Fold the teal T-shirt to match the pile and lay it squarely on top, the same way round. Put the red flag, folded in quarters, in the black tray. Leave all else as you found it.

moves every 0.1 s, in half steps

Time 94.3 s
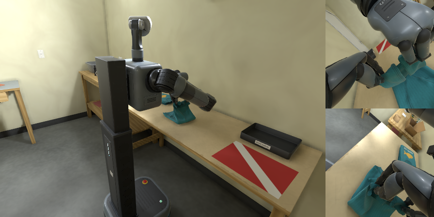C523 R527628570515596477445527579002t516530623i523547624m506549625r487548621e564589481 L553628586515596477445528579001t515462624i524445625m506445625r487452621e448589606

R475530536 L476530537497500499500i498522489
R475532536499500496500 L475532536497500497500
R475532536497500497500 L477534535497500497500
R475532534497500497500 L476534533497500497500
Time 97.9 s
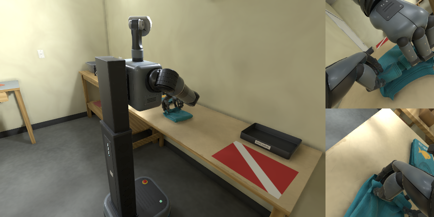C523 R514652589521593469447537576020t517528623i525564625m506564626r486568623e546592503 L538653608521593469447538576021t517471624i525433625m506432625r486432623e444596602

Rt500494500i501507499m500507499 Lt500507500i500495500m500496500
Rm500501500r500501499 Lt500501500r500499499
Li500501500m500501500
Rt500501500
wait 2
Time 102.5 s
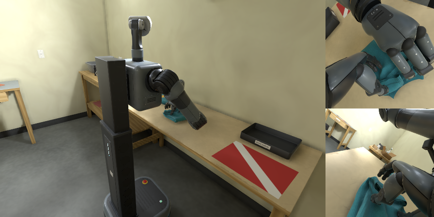C523 R518652585476590535448457574057t517510623i527583624m506583624r484583621e551611464 L538652600476591534449458575056t516490624i527417625m506417625r484417621e453585607

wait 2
R497500503 L495500504
R491500510 L491500510
R487500516 L487500516
R484500519 L485500521
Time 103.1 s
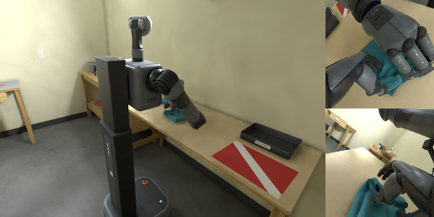C523 R516652587475590535448457574057t517510623i527583624m506583624r484583621e550611466 L537652602476591534449458575056t516490624i527417625m506417625r484417621e451584608

R485500521 L485500523
R485500521 L485500523
R485500521 L483500522
R483498522 L483500522e486488508
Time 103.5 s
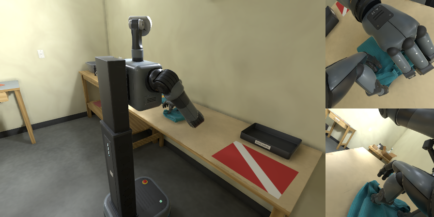C523 R513652592475591535448458574057t517510623i527583624m506583624r484583621e548611471 L533652607476591534448458575056t516490624i527417625m506417625r484417621e448583609

R483498522 L485500521
R485500521 L485500521
R485500521 L485500521
R485498521 L483500522
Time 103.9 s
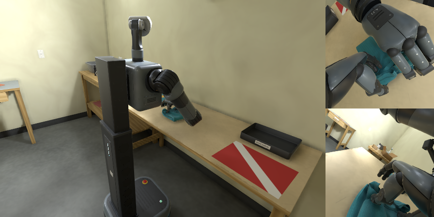C523 R509652597476591535448458574057t517510623i527583624m506583624r484583621e546611476 L530652612476591534449458575056t516490624i527417625m506417625r484417621e445581610

R485498521 L483500522
R484500519 L485498521
R482498520 L485498521
R485498521 L485500521
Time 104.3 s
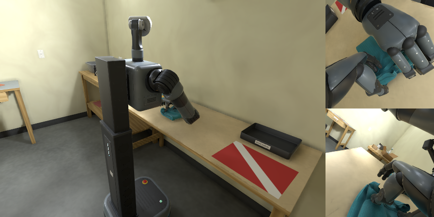C523 R506652601475591535448458574057t517510623i527583624m506583624r484583621e544611481 L526652617476591534448458575056t516490624i527417625m506417625r484417621e442580611

R485498521 L484500519
R485502521 L483500522
R483500522 L483500522
R483500522 L485502521
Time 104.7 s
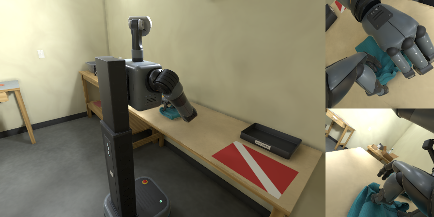C523 R503652606476591535448458574057t517510623i527583624m506583624r484583621e541610486 L523652621476591534448458575056t516490624i527417625m506417625r484417621e439579611

R485500521 L485502521
R485500521 L485500521
R486502519 L486500519
R489502515 L489500515
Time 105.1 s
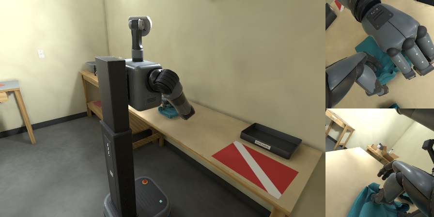C523 R499652611475591535448458574057t517510623i527583624m506583624r484583621e538609490 L519652626476591534448458575056t516490624i527417625m506417625r484417621e437578611

R493500509 L492500512
R494498507 L494500507
R497500503 L497500503
hold
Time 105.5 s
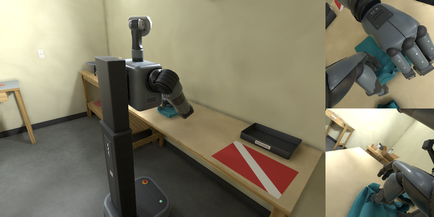C523 R498652613476591535448458574057t517510623i527583624m506583624r484583621e537608492 L518652628476591534448458575056t516490624i527417625m506417625r484417621e437578611

hold
hold
R498482501497500499500 L498482501497500499500
R498462501494500496500 L499462503494500496500
R502450495491500493500 L503450497491500493500
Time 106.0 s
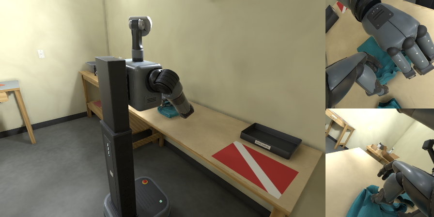C523 R497648613477592533448460575057t517510623i527583624m506583624r484583621e538607493 L518648628477592533448460576056t516490624i527417625m506417625r484417621e435576612

R509446486487500490500 L510448487488500492500
R519454471485500489500 L523454476485500489500
R524464458482500488500 L535464465482500488500
R533474446482500488500 L543476455480500488500
